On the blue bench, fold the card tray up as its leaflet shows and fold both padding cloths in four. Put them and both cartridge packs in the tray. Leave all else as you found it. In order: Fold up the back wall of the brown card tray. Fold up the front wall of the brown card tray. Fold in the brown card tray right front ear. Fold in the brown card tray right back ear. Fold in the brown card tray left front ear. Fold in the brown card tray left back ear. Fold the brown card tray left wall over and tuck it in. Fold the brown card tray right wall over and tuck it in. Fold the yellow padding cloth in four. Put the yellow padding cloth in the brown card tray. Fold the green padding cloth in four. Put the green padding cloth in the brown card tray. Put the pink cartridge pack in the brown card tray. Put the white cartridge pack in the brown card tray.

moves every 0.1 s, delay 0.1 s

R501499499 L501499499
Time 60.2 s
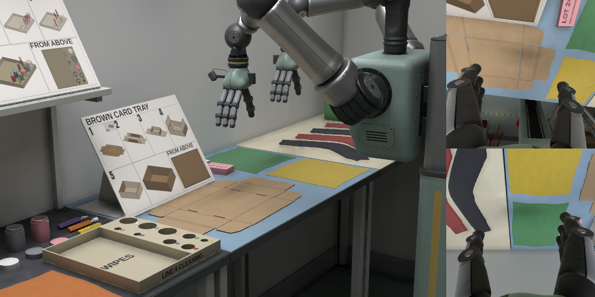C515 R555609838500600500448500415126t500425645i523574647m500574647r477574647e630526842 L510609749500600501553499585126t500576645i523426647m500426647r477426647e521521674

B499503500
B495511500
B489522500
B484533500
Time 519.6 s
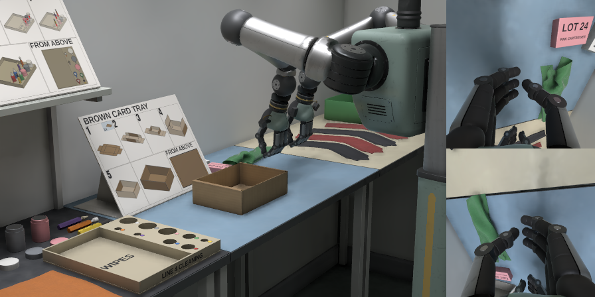C515 R560649833478596517576528441004t500489645i523510646m500510646r477510646e636548848 L535649801478596517424472558004t500511645i523490646m500490646r477490646e511543738

R509508493504500505500 L509508492503500505500
R509508493504500505500 L509508493503500505500
R509508492504500504500 L508508493504500504500
R508508493503500504500 L508507493504500504500
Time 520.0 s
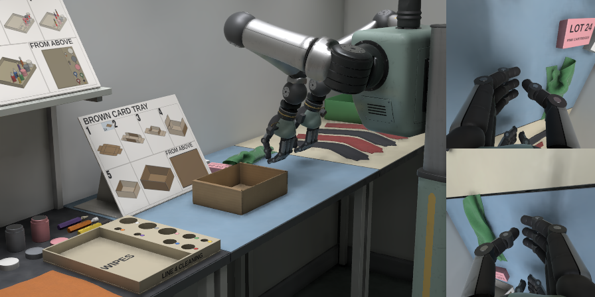C515 R563653830471593522574536443004t500489645i523510646m500510646r477510646e639551850 L539652798471593522426464557004t500511645i523490646m500490646r477490646e513545742

R508508493503500504500 L508507493503500504500
R508508493503500504500 L508507493503500504500
R508507493503500504500 L508507493503500504500
R508507493503500504500 L509508493503500504500
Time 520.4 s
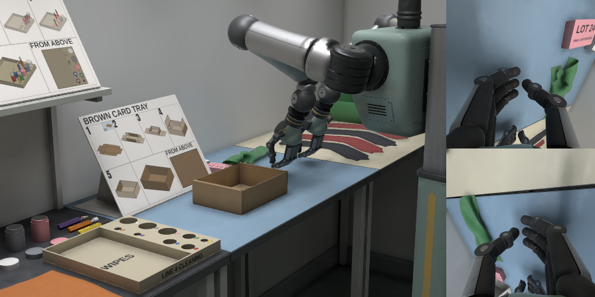C515 R567657828465590526571543445004t500489645i523510646m500510646r477510646e641554850 L542656795465590527428456555004t500511645i523490646m500490646r477490646e516547746

R508507493504500504500 L508508493503500504500e515502515
R508507493503500504500 L507507493503500504500e515499514
R505504495 L505503496502500503500e511500510
R502501498501500501500
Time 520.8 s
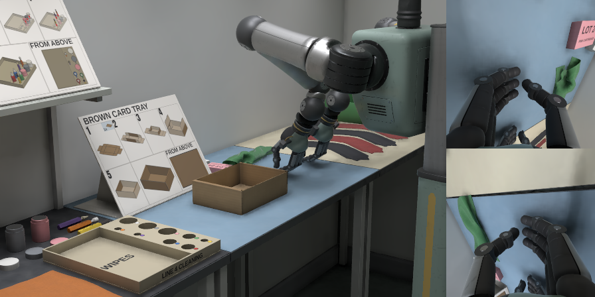C515 R570660825460587530569550447004t500489645i523510646m500510646r477510646e641558851 L545659793460587530431450553004t500511645i523490646m500490646r477490646e522548752

hold
hold
hold
hold
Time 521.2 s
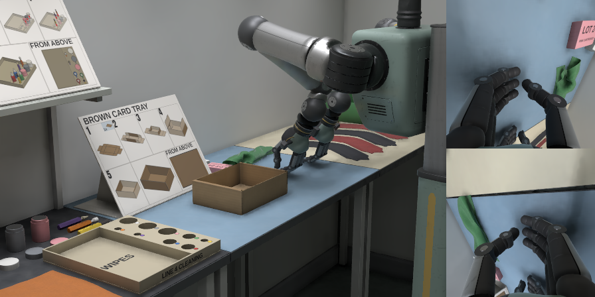C515 R570660825460586531568550447004t500489645i523510646m500510646r477510646e642558851 L545659793460586530431450553004t500511645i523490646m500490646r477490646e523549753

R500498499
R499498499
hold
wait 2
R495492502 L495492502
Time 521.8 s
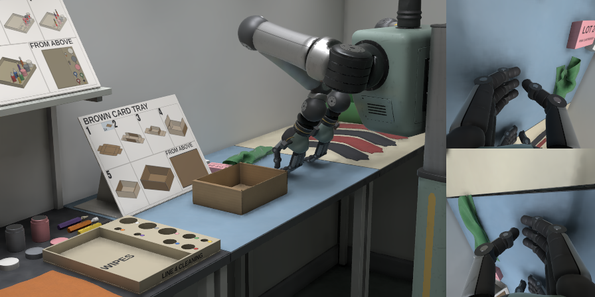C515 R570660825460586531568550447004t500489645i523510646m500510646r477510646e641558851 L545659793460586530431450553004t500511645i523490646m500490646r477490646e523548753

R490485505t500499500i500501500m500501500r500501500 L490485505t500501500i500499500m500499500r500499500
R489484506 L490485505
R490488506499500499500t500498500i500502500r500502500 L491489505500500499500t500502500i500498500m500498500r500498500
R491492507t500496500i500504500m500503500r500504500 L491492506t500504500i500496500m500496500r500496500
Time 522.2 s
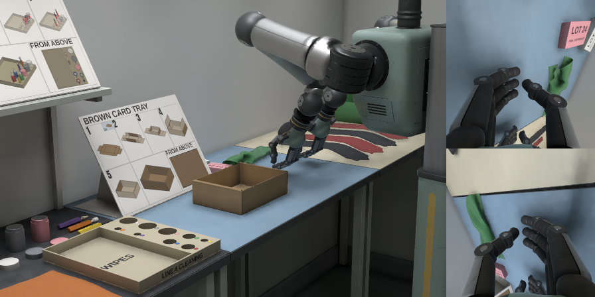C515 R566655828460586531568550447005t500488645i523510646m500511646r477510646e641555851 L542655795460586530431450553005t500512645i523490646m500490646r477489646e521545750

R491495509499500498500t500498500i500502500m500501500r500502500e499495499 L491495507499500498500t500502500i500498500m500498500r500498500
R491496509499500498500t500496500i500505500m500504500r500504500e499495499 L491496507499500498500t500505500i500495500m500496500r500496500
R491497508499500498500t500498500i500502500m500502500r500501500e498497499 L491497506499500498500t500502500i500498500m500498500r500498500
R492498508499500498500t500495500i500505500m500505500r500504500 L492498506499500498500t500505500i500495500m500495500r500495500
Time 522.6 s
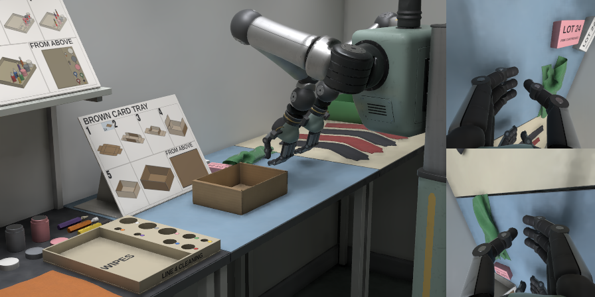C515 R562653832462588529570548446010t500485645i523513646m500513646r477513646e641553850 L538652798462588529430452553010t500515645i523487646m500487646r477487646e518544746

R492497508499500499500t500498500i500501500m500502500r500501500 L493498506499500498500t500502500i500498500m500498500r500498500
R492497508499500499500t500496500i500504500m500504500r500505500 L493498506499500498500t500505500i500496500m500496500r500496500
R493498509498500498500t500498500i500501500m500502500r500502500 L492497506499500498500t500502500i500499500m500499500r500499500
R492498509t500495500i500505500m500505500r500505500 L492497506498500499500t500505500i500496500m500495500r500495500
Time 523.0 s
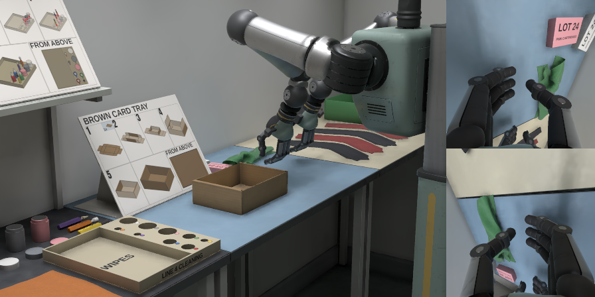C515 R558652836464589527571545446017t500482645i523517646m500516646r477516646e640552850 L534652801465590527429455554018t500519645i523483646m500483646r477483646e515544743

R492497509499500498500t500498500i500501500m500501500r500501500 L492498506498500499500t500502500i500498500m500498500r500498500
R492497508499500498500t500496500i500504500m500504500r500504500 L493498506499500498500t500504500i500495500m500495500r500495500
R491497508499500498500t500499500i500501500m500501500r500501500 L492498506499500498500t500501500i500498500m500499500r500499500
R491498508499500498500t500495500i500505500m500505500r500505500 L492498506499500498500t500504500i500495500m500496500r500496500
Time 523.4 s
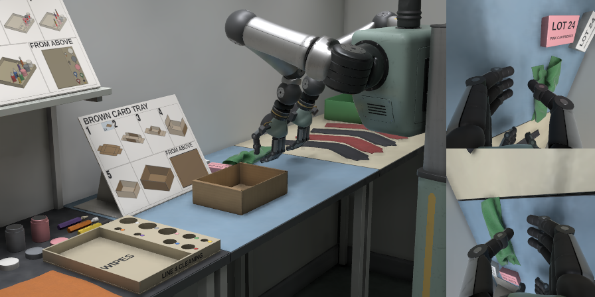C515 R555651840467591525572541445024t500478645i523520647m500520646r477520646e639552850 L531651804467591525428458555025t500522645i523480646m500479647r477479646e514544742

R492498509499500499500t500499500i500501500m500501500r500501500 L492497506499500498500t500502500i500499500m500499500r500499500
R493498509499500499500t500496500i500504500m500504500r500504500 L492497506t500505500i500496500m500495500r500495500e500498499
R493497509499500498500t500499500i500501500m500501500r500501500 L492498506499500499500t500502500i500499500m500499500r500499500
R492497508499500498500t500495500i500505500m500504500r500505500 L493498506499500498500t500504500i500496500m500496500r500496500
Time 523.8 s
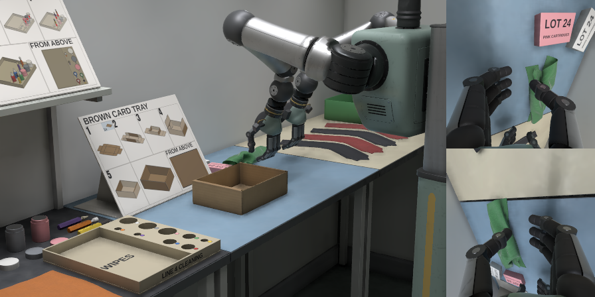C515 R551651844469592523573539444030t500476645i523523647m500523646r477523646e636552849 L527650808469592524427461556031t500525645i523476646m500476647r477476646e513543741

R491497508498500499500t500499500i500501500m500501500r500501500 L492498506499500498500t500501500i500499500m500499500r500499500
R492497508498500499500t500496500i500504500m500504500r500504500 L492497506499500498500t500504500i500496500m500496500r500496500
R492497509499500498500t500499500i500501500m500501500r500501500 L493497507498500498500t500501500i500499500m500499500r500499500
R492497509499500498500t500495500i500504500m500504500r500504500 L493498507t500505500i500496500m500496500r500496500
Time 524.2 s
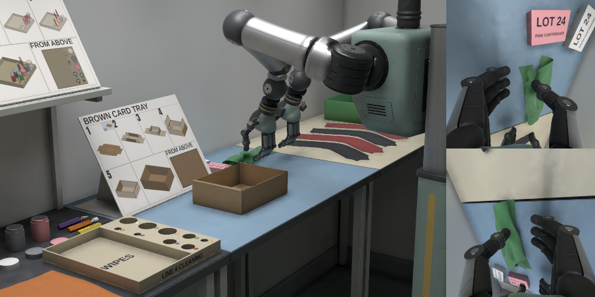C515 R547650848472594521574535443035t500473645i523526647m500526647r477526647e634552848 L523650811472594522426465557037t500528645i523473646m500473647r477473646e513544740

R492498509499500498500t500499500i500501500m500501500r500501500e489498495 L492498506499500498500t500501500i500499500m500499500r500499500
R492498509t500496500i500504500m500504500r500504500 L492497506499500498500t500504500i500496500m500496500r500496500
R492497508499500499500t500499500i500501500m500501500r500501500 L492497506499500498500t500501500i500499500m500499500r500499500
R493498508498500498500t500496500i500504500m500504500r500504500 L493498506499500498500t500504500i500496500m500496500r500496500
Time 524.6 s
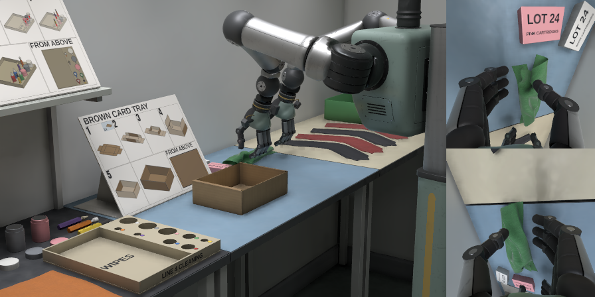C515 R543649853474595520575532443041t500470645i523529647m500529647r477529647e630552846 L520649814475595519425468557042t500531645i523471646m500471647r477471646e513544741

R492497509499500498500t500499500i500501500m500501500r500501500 L492498506499500499500t500501500i500499500m500499500r500499500
R492497509499500498500t500496500i500504500m500504500r500504500 L492498506499500499500t500505500i500496500m500496500r500496500
R492497509t500499500i500501500m500501500r500501500 L492497506499500498500t500502500i500499500m500499500r500499500
R492498508499500499500t500495500i500504500m500504500r500504500 L492497506499500498500t500505500i500496500m500496500r500496500
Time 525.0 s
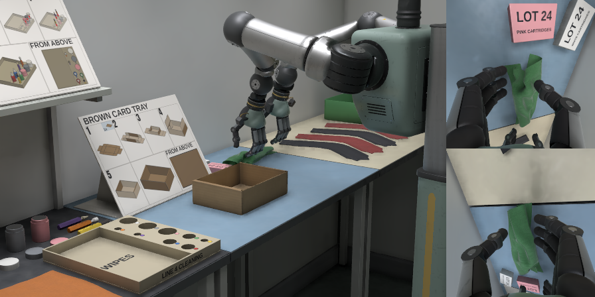C515 R540649857478596517576528442046t500467645i523531647m500531647r477531647e625552844 L516649817477596518424471558048t500533645i523468646m500468647r477468646e513545741

R492498508499500498500t500499500i500501500m500501500r500501500 L493498506499500499500t500501500i500499500m500499500r500499500
R492497508499500498500t500495500i500504500m500504500r500504500 L493498506498500498500t500504500i500496500m500496500r500496500
R493497508499500499500t500493500i500506500m500507500r500506500 L493498505t500507500i500493500m500493500r500493500
R496498505499500499500t500490500i500510500m500510500r500510500 L495498503t500510500i500490500m500490500r500490500
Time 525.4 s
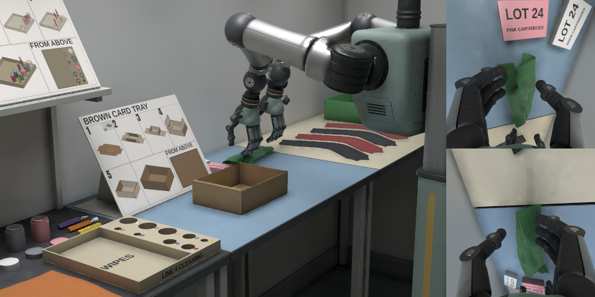C515 R536648861480597515577525441051t500465645i523534647m500534647r477534647e620553841 L512648820480597515423475559053t500536645i523465646m500465647r477465646e514546743

Rt500488500i500511500m500511500r500511500 Lt500512500i500488500m500488500r500488500
Rt500488500i500512500m500512500r500512500 Lt500512500i500488500m500488500r500488500
Rt500487500i500512500m500512500r500512500 L501498499500500500500t500513500i500488500m500488500r500488500
Rt500487500i500512500m500512500r500512500 L501499499t500512500i500489500m500489500r500489500
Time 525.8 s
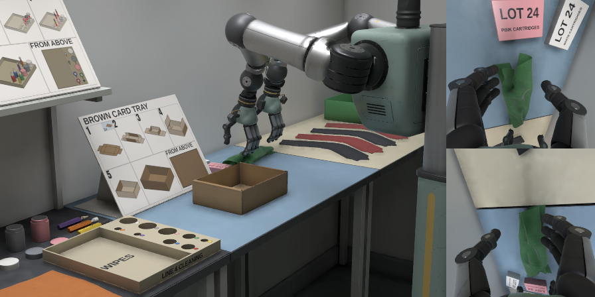C515 R534648862481597514577524441075t500453645i523546647m500546647r477546647e618553840 L511648821480597515423475559077t500548645i523453647m500453647r477453647e515546743

hold
hold
hold
hold
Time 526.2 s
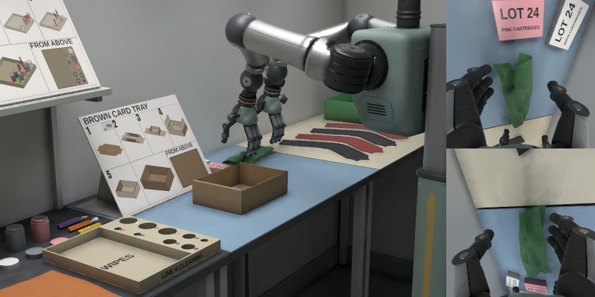C515 R534648862481597514577524441098t500442646i523557647m500557647r477557647e618553840 L511648821481597515423476559098t500558646i523443647m500443647r477443647e515546744

R500500498500498501500t500500499 L501500501501501500500
R498501498500496502500t500499500i500501500m500501500r500501500 L502501503502503501500i500499500m500499500r500499500
R498501498501495502500t500496500i500504500m500504500r500504500 L502501504502503501500t500504500i500496500m500496500r500496500
R498501497501495502500t500498500i500502500m500502500r500502500 L502501504502503501500t500502500i500499500m500498500r500499500
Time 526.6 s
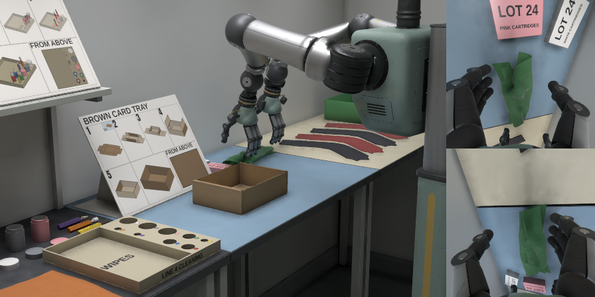C515 R534648862479597514579525443099t500441645i523558647m500558647r477558647e619554840 L511648822480597517424474560099t500559646i523442647m500442647r477442647e514546743

R498501497500495503500t500495500i500504500m500504500r500504500 L501501504502503501500t500505500i500496500m500496500r500496500
R499502498500495503500t500498500i500501500m500501500r500501500 L501501504502503501500t500502500i500499500m500499500r500499500
R498501498500495502500t500495500i500505500m500504500r500505500 L502501504502503501500t500505500i500495500m500496500r500495500
R498501498500495502500t500499500i500501500m500501500r500501500 L502501504502503500500t500501500i500499500m500499500r500499500
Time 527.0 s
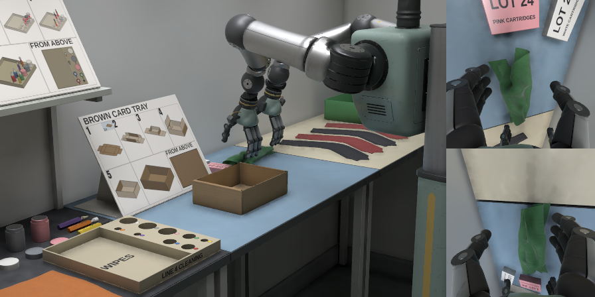C515 R533649861474596513582528450107t500437645i523561647m500561647r477561647e621554842 L512649824480596520427472563107t500563646i523439647m500439647r477439647e514547744

R498501497500495502500t500496500i500504500m500504500r500504500 L501501504503503500500t500504500i500496500m500496500r500496500
R498501498500494502500t500499500i500501500m500502500r500501500 L501501504503502501500t500501500i500499500m500499500r500499500
R498501498500495503500t500496500i500504500m500505500r500504500 L502502503502502501500t500504500i500496500m500496500r500496500
R498501498500495503500t500499500i500501500m500501500r500501500 L502502503502503501500t500501500i500499500m500499500r500499500
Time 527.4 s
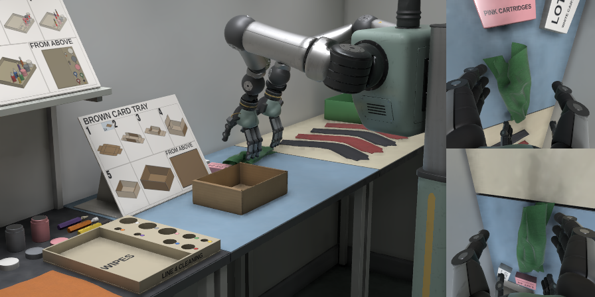C515 R531650861471595510585531457113t500434645i523565647m500565647r477565647e622555843 L512650827480595524430469565113t500567645i523435647m500435647r477435647e514548743

R498502498501495502500t500496500i500504500m500504500r500504500 L502501504502503501500t500504500i500496500m500496500r500496500
R498502498501495502500t500496500i500504500m500504500r500504500 L501502503502503501500t500504500i500496500m500496500r500496500
R498503499 L500503502
R498503500 L500503501
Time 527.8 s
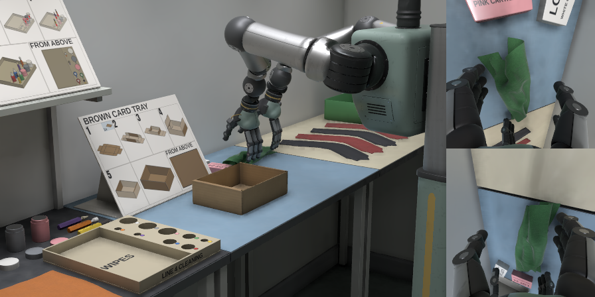C515 R530651860467594508587534464122t500430645i523569647m500569647r477569647e624556844 L513651829480594528434466567121t500570645i523431647m500431647r477431647e514548743

R498504500 L499503501
R498504500 L498504500
R497504500 L499504500
R497503501 L499504500
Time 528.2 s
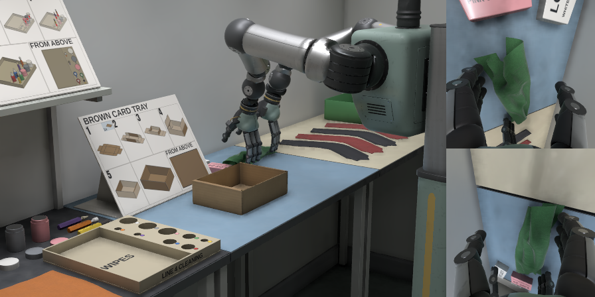C515 R529654861466594508587534464125t500428645i523570647m500571647r477570647e623557843 L512653829480594528434466567125t500572645i523430647m500429647r477429647e514550744

R499502501 L499503500
R500502500 L500502499
R500502499 L500501499
R500501499 L500501499
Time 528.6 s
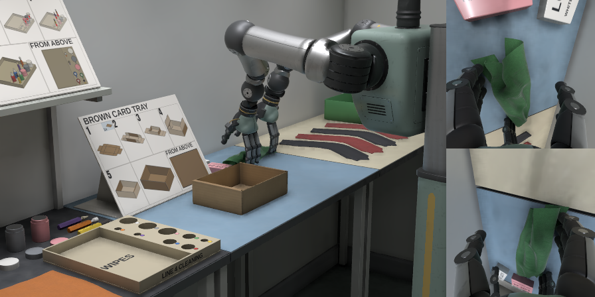C515 R528655861466594508587534464125t500428645i523570647m500571647r477570647e621559843 L512655830480594528434466567125t500572645i523430647m500429647r477429647e514551744

R499501500 L500502500
R499502500 L500502500
R500501499
Ri500499500
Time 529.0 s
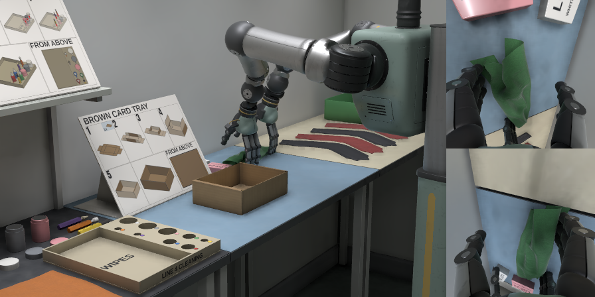C515 R527656862466594508587534464125t500428645i523571647m500571647r477570647e620559842 L511655830480594528434466567125t500572645i523429646m500429647r477429647e514552745

hold
hold
R505500495 L504501496e500499499
R510500492 L508501493e500497499
